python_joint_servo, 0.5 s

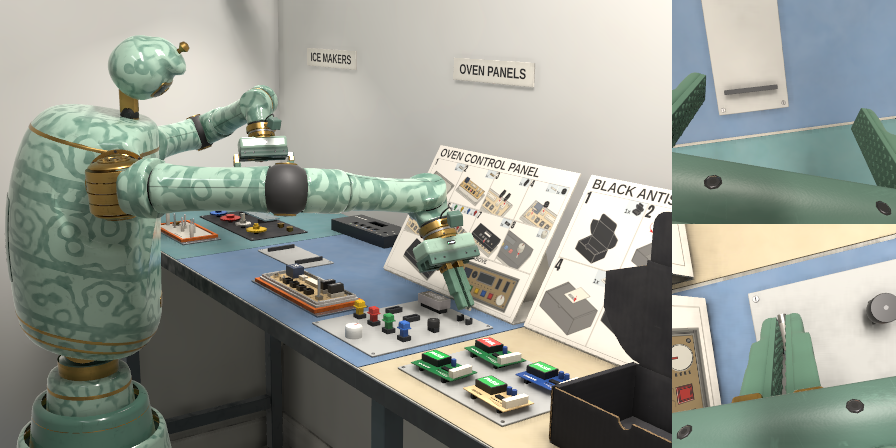R joints 107 27 -106 53 -144 99 66, 710 -379 44, 22 -52 -83, -92 -38 -1, 5. L joints 98 65 -64 128 -102 103 -52, 405 191 152, 3 -41 -91, -100 -7 0, 110. Torso joints 229. Base. Camera 228 -1875 556, 16 96 -23, 99 -16 0
right.servo_j([1.861, 0.478, -1.850, 0.919, -2.510, 1.734, 1.160])
right.gripper.move(0.005)
left.servo_j([1.706, 1.127, -1.109, 2.241, -1.774, 1.795, -0.903])
left.gripper.move(0.110)
torso.move(0.229)
base.move(0.000, 0.000, 0.000)

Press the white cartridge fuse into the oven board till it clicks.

right.servo_j([2.041, 0.562, -1.925, 1.392, -2.543, 1.995, 1.327])
right.gripper.move(0.000)
left.servo_j([1.707, 1.127, -1.108, 2.241, -1.773, 1.796, -0.904])
